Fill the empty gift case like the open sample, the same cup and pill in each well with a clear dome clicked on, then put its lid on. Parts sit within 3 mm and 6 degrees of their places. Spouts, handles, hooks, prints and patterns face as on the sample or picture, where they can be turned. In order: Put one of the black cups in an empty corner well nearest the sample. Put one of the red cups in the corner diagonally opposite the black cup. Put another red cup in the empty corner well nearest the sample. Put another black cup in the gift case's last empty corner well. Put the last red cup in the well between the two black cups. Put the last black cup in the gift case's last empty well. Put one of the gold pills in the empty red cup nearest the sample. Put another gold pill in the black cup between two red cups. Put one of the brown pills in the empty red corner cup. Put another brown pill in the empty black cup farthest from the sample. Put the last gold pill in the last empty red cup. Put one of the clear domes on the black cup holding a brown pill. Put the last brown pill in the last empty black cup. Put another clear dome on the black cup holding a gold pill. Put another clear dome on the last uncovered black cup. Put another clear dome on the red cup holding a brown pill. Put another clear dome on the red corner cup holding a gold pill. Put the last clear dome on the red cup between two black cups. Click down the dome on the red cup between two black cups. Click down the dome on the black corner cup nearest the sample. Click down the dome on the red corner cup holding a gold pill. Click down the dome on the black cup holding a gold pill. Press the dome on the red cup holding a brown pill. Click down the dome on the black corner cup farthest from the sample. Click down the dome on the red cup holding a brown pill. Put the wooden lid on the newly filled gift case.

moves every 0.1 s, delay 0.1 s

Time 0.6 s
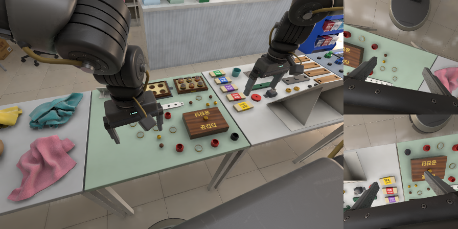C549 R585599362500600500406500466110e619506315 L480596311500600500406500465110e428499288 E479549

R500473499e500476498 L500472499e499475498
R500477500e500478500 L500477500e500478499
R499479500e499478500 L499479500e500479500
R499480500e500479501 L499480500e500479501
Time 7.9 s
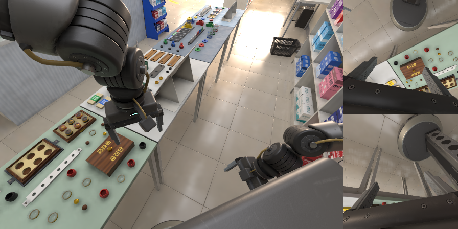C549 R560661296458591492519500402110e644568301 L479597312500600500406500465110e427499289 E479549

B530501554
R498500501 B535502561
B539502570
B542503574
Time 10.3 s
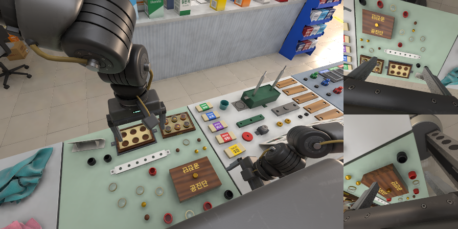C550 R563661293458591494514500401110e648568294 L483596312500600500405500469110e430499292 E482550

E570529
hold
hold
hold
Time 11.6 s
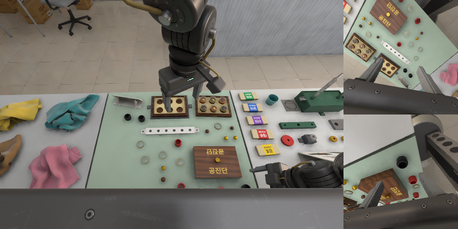C558 R580665271457590506486500401077e660569247 L510594316500600500417500444074e452499314 E500558

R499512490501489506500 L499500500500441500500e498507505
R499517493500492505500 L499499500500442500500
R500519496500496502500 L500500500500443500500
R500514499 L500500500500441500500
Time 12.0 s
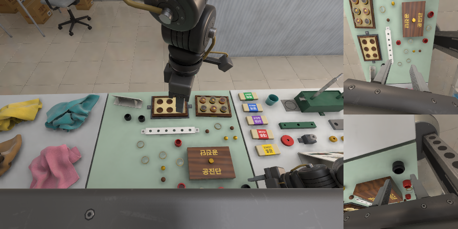C558 R580671269450587501498500400046e660571247 L510594316500600500485500401045e451502317 E500558

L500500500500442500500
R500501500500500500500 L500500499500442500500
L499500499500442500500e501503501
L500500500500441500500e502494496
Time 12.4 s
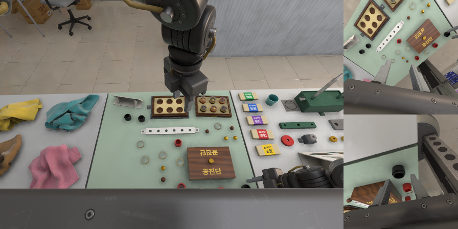C558 R580673268450587500499500400046e659573248 L510594316500600500562500422045e451506319 E500558

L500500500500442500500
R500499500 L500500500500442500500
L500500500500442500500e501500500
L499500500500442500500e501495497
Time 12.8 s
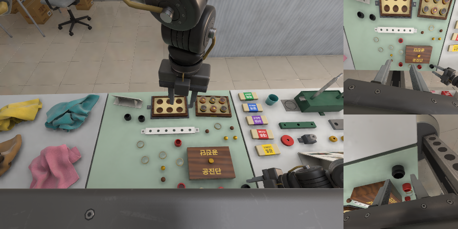C558 R580673268450587500499500400046e659573248 L510594316500600500600500492045e450506320 E500558

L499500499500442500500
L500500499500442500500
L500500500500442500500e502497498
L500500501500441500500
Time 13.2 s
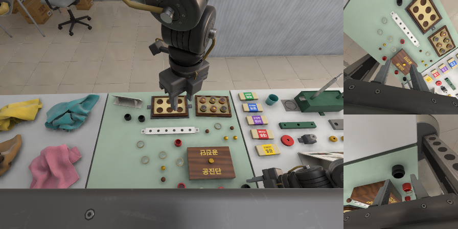C558 R580673268450587501499500400046e659573248 L510594316500600500581500559045e451506320 E500558

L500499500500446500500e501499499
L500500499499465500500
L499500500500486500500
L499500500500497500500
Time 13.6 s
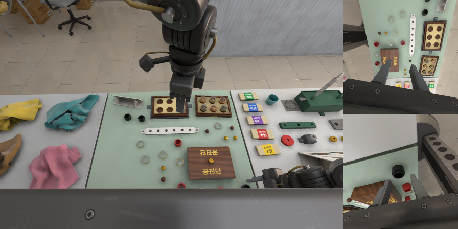C558 R580673268450587500499500400046e659573248 L510594316500600500521500598045e451506319 E500558

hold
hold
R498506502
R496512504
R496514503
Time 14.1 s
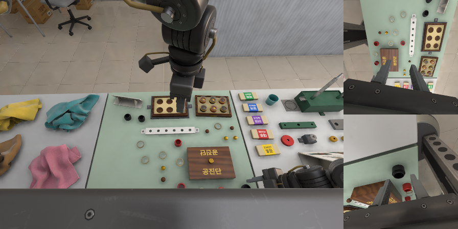C558 R580674269450587501499500400046e659574248 L510594316500600500520500598045e451506319 E500558

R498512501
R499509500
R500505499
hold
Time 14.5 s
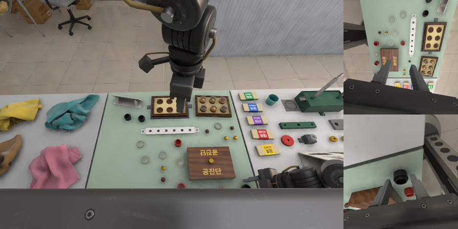C558 R578679269450587500499500400046e657578250 L510594316500600500520500598045e451506319 E500558

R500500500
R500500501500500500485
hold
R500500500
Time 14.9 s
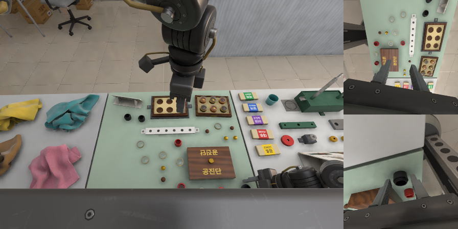C558 R579679269450587500499500400042e657578250 L510594316500600500520500598045e451506319 E500558

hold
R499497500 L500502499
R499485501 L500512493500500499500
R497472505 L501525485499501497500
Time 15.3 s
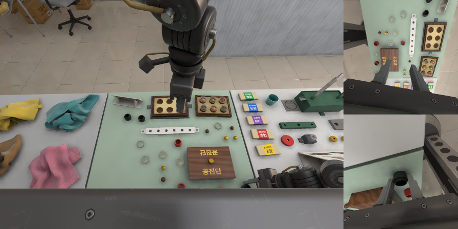C558 R578679269450587500499500400033e657578250 L510595316500600500520500598045e451506319 E500558

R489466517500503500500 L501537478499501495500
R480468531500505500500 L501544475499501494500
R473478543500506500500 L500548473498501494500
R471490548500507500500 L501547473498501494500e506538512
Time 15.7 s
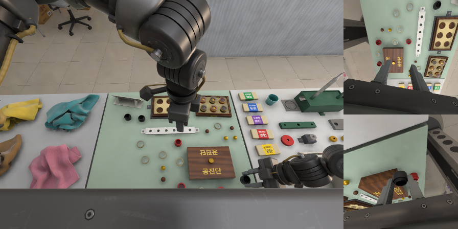C558 R573666278450587503494500400033e658574252 L511610307507600499522500598045e452517325 E500558

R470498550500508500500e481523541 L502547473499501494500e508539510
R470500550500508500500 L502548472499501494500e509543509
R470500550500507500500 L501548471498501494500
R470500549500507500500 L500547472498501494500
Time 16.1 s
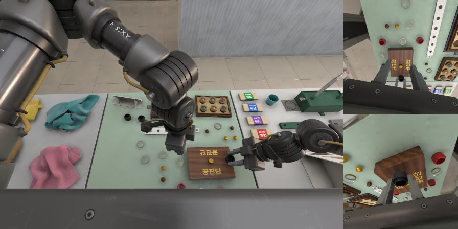C558 R561665298451587508484500401033e651583268 L511630295515599497523500597045e455533329 E500558

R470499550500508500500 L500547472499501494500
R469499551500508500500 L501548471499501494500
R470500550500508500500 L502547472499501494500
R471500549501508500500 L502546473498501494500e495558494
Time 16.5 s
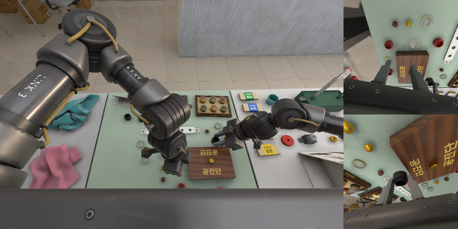C558 R549664319452587513473499404033e640590284 L512649283523597494524500597045e458555330 E500558

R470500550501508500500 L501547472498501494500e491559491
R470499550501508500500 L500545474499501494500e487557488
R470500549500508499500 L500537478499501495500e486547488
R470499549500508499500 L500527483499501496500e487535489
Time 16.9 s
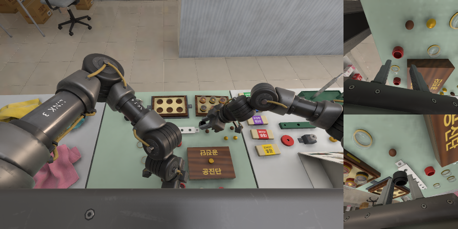C558 R537665339453586519462500407033e626594298 L512668273530595492526500597045e455579326 E500558

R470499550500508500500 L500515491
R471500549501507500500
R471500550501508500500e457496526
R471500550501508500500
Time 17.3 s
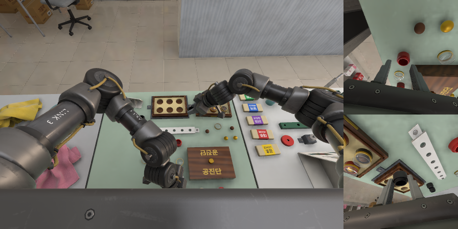C558 R525665360456587523453500412033e610595310 L512674270533594491527500596045e452589323 E500558

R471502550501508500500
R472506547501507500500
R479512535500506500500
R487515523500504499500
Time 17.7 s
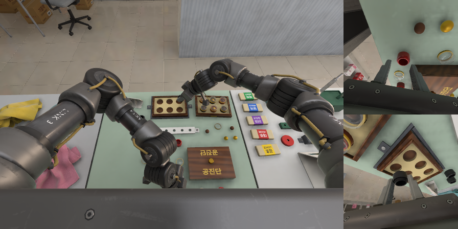C558 R513666379458586528444500417033e590593319 L512674269533594491527500596045e452589323 E500558

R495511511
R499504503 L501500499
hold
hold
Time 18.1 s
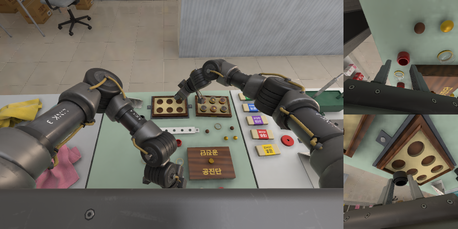C558 R511670383460587529442500418033e581593321 L512674269533594491527500596045e452589323 E500558

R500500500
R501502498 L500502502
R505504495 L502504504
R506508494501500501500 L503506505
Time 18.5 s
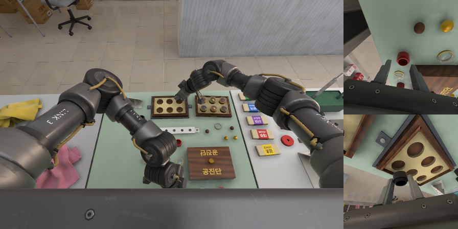C558 R511671383460587529442500419033e581594320 L512674270533594491527500596045e452589323 E500558

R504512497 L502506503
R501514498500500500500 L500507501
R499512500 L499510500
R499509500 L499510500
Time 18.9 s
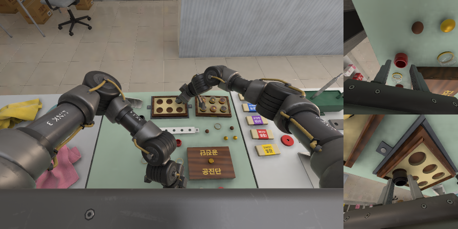C558 R512675382459586529442500419033e582597319 L513677271533594491527500596045e450591323 E500558

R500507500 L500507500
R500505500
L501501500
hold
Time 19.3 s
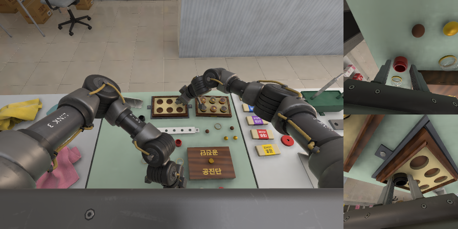C558 R512678382459586529442500419033e581598318 L513680271533594491527500596045e449593322 E500558

R500500500500500500506 L500500500500500500486
hold
hold
hold
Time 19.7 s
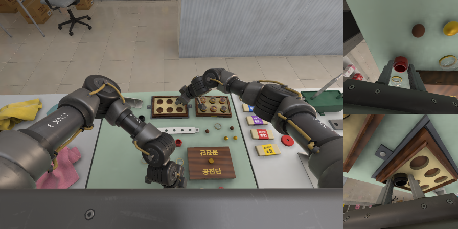C558 R513678382459586529442500418039e581598318 L513680271533594491527500596034e449593322 E500558

R500497499 L500498500
R501484497 L498487503500499500500
R503470493 L497477510500496500500
R509467478500498500500e534488498 L493477526500490500500e487474513
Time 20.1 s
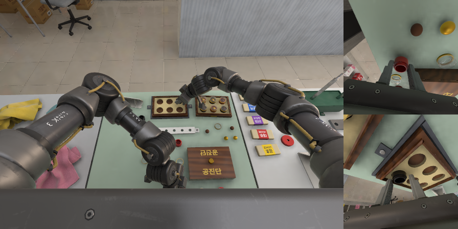C558 R513674381459586529442500419039e583597318 L513676272533594491526500597034e449592322 E500558

R514472460500496501506e545493491 L489483542500485500500e474475513
R518484449500496501500e549501483 L486491552500482500500e465480510
R520493444500495501500 L485496555500480500500e463486506
R520499442500495501500 L485499555500480500500e466489503
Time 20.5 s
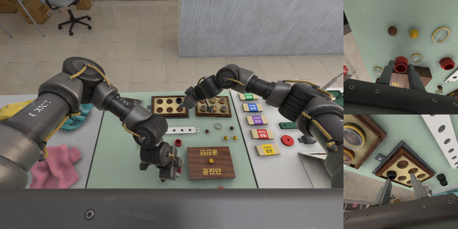C558 R519664365457586528445501416045e599594315 L508670289534594498505500600034e441582327 E500558

R520500442500495502500 L485500554500480500500e470489502
R520501442500495502500 L485500554501481500500e473490501
R521501443500494501500 L485500554501481500500e477492500
R521501442500494501500 L485500555500480500500e481492500
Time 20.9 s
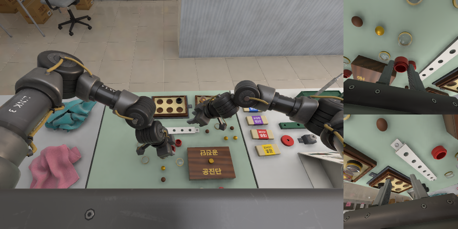C558 R527664342454585526451501413045e615597304 L502671311533594508477500597034e428578328 E500558

R521501442500495501500 L485499555500480500500e485492500
R520500443500495501500 L485499554500480500500e488493500
R520500444500495502500 L486500553501481500500e492495500
R520500444500495502500 L486500554501481500500e495497500
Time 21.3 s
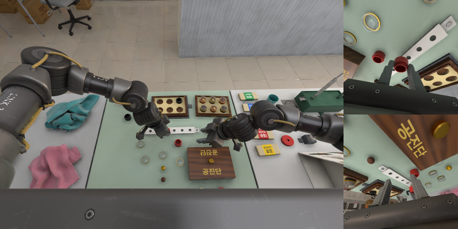C558 R535664319451584523458501409045e629598291 L496670334530594517451500587034e422575328 E500558

R521500443500495501500 L485499554500481500500e498498500
R520500444500495501500 L485500553500480500500e502498501
R520500444500495501500 L486500551501481500500e505499501
R520501444500495501500 L489500542501485500500e507500501
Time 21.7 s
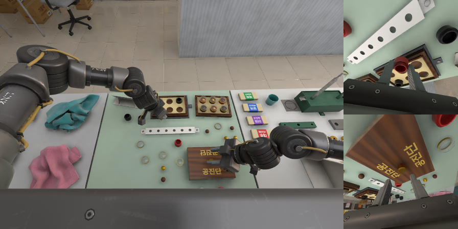C558 R544664296448583520464500407045e641597275 L490670356524594524429500570034e421573328 E500558

R521501444500495502500 L491499532500489500500
R520506444500495502500 L495499517500493500500
R518512449501496501500
R514519463501497501500
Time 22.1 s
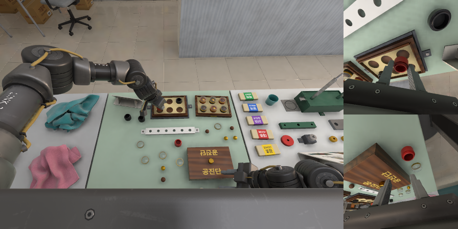C558 R552666273445582516471500404045e651592254 L487670367521594527419500559034e423574328 E500558

R509522479
R504516491500499500500
hold
hold
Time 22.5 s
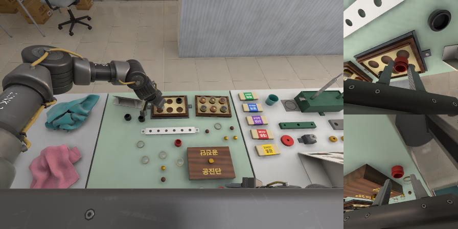C558 R555673264445582516473500404045e653591244 L487670367520594527419500559034e423574328 E500558

R499500500
hold
R498500503 L500500500
R494500507
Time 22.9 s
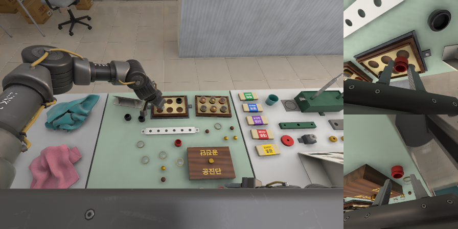C558 R555673265445582516473500404045e653592244 L487670367520594528420500559034e423574328 E500558

R493503508 L499505501
R495509505 L498514501
R499513501 L498518500
R500513500 L499514500
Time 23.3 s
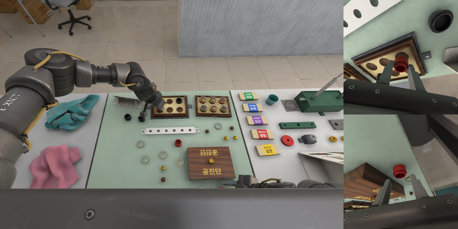C558 R553675267445582516473500404045e651594246 L487674367520594527420500559034e424576328 E500558

R500511500 L500510500
R500507500 L500507500
R500503500 L500505500
hold
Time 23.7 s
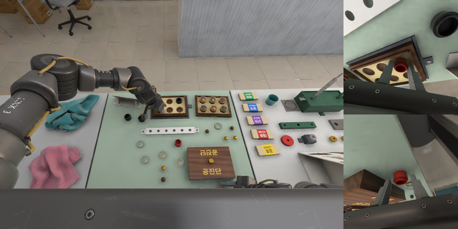C558 R553679267445582516473500404045e650597245 L487678367520594527420500559034e424579327 E500558

hold
R500500500500500500486 L500500500500500500506
hold
hold
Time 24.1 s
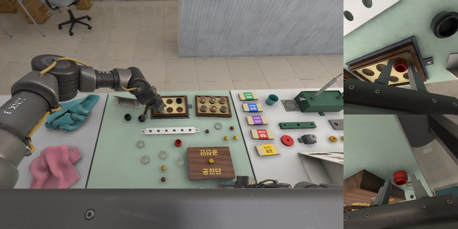C558 R553679267445582516473500404040e650597245 L487678367520594527420500559040e425580327 E500558

hold
R500497500 L499498499
R500485500 L497490498501501500500
R499471502 L492483496502502499500
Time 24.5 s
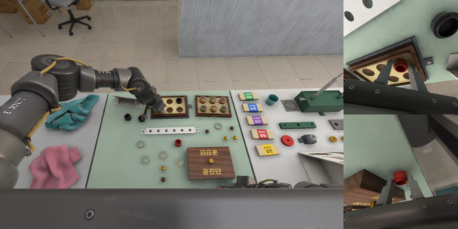C558 R553678267445582516473500404034e650597245 L487678367520594528420500559040e424580327 E500558

R496460508500501500500 L479485488504504497500e463487496
R492459516500503500500 L464493479505506495506e445492488
R486472530500505500500 L456498473506508494500e437498480
R481488543500508500500 L456500474507508494500e437501474
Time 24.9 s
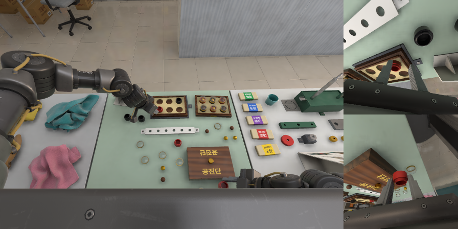C558 R551663272445582517470500405034e652591249 L476673361526591531424500565045e411575325 E500558

R479497552500509500500 L464501478506507495500
R479500554500509500500 L474501484504505496500
R480500554500509500500e474511549 L487500491
R480501553500510500500e473507547 L495500497
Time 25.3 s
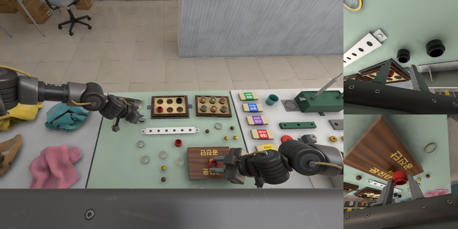C558 R543662292448582524459500409034e645597266 L463673353535587535429500571046e390576316 E500558

R480500552500510500500
R479500552500510500500
R479500553500510500500
R478500553500510500500
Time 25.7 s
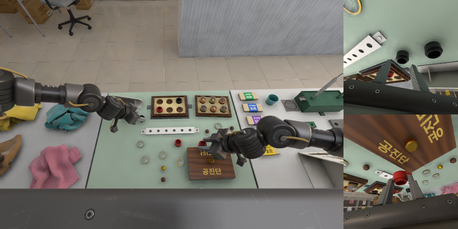C558 R534662314451582531447500415034e634600283 L463673353535587535430500571046e388576314 E500558

R479499553500509500500
R479499553500509500500
R479499553500510500500
R479500552500510500500e466498528
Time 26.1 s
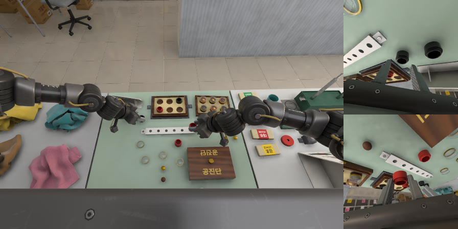C558 R526662336456582537436500423034e621601297 L463673353535587535430500571046e388576315 E500558

R479500552501509499500e465496527
R480500552501509499500e464497524
R480504549500509500500e464500519
R483509543500508500500e467502514
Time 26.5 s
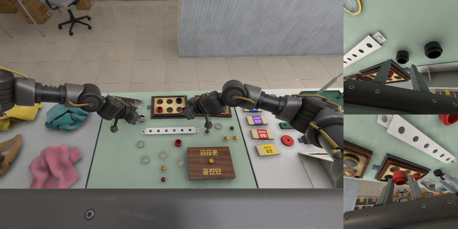C558 R517662357461582542426500432034e607600308 L463673353535587535430500571046e388576315 E500558

R489516530501506500500e476506507
R495521514
R499517503
R501507500
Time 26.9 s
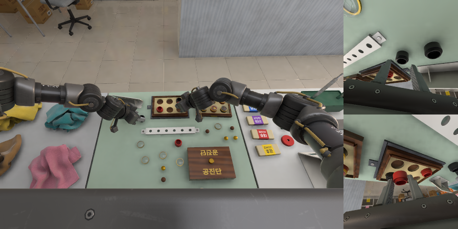C558 R513669368464582545422500438034e597602311 L463673353535587535430500571046e388576314 E500558

hold
hold
hold
L501503503
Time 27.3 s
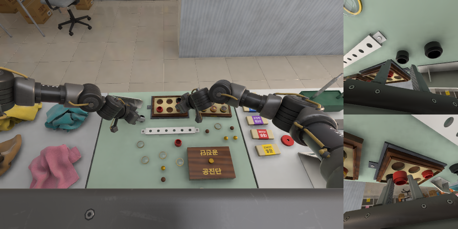C558 R513669368464582545422500438034e596603311 L463673353535587535430500571046e388576315 E500558

R501501500 L502506505
R501509500 L502508505
R500517500 L501508502
R499517500 L500510500
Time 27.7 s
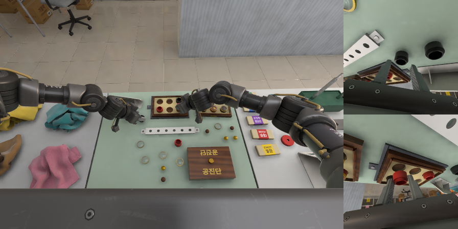C558 R513671368464582545422500438034e596603311 L463675355535587535430500571046e389577315 E500558

R500512500 L500511499
R500508500 L500509499
R500506500 L500505500
hold
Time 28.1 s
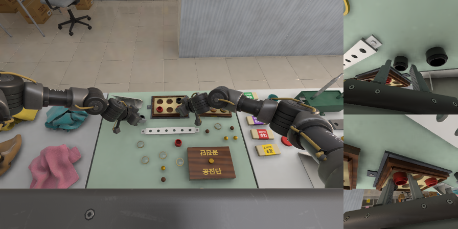C558 R513677368464582545422500438034e595606309 L463679355535587535430500571046e391580315 E500558

R500501499
hold
R500500499500501500505 L500499500500500500486
R500500500
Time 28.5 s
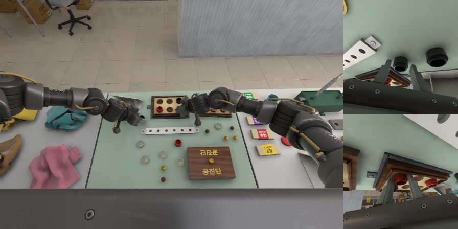C558 R513677368464582545422500438034e595606309 L464679355535587535430500571046e391581315 E500558

hold
hold
R500495498 L501494500
R500487494500499500500 L502482502
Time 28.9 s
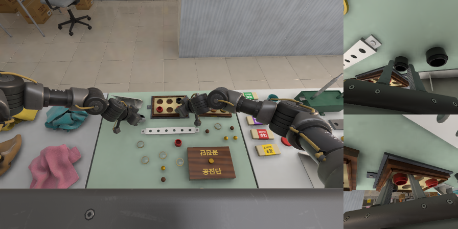C558 R513677368465582545421500438039e595607309 L463679355535587535430500571034e391581314 E500558

R499485483499498499500 L508474510500501500500e503481508
R498489467498498499500e510498497 L518476521500503500500e516482515
R498495454498497499507e511503493 L528482531500504500500e529488519
R499499449498497498500e511507490 L532491537500504500500e536495519
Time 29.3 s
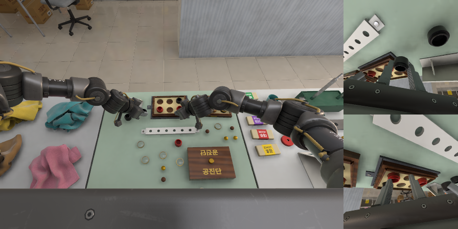C558 R513672359464583543423500436039e598605309 L469670361536587534431500573034e393575318 E500558

R498501447498497498500e507509489 L534496539500504500500e541499518
R497502447498497498500e505510490 L533500538500504500500e543502516
R496502447497496498500e502510491 L528501533500503500500e540503512
R496501448497496498500e500510492 L522503526501503500500
